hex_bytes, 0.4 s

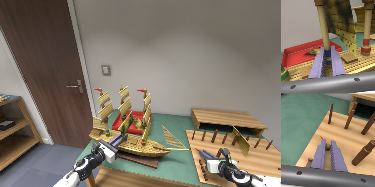R 378 590 449, -2 51 86, 100 0 3, 14. L -98 491 492, 56 9 83, 83 0 -56, 15. Base. Camera 623, 0 40 92, 100 0 0

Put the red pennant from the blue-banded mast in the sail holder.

7FC7FC7FF800800800B85800800800800800800FFF800800800
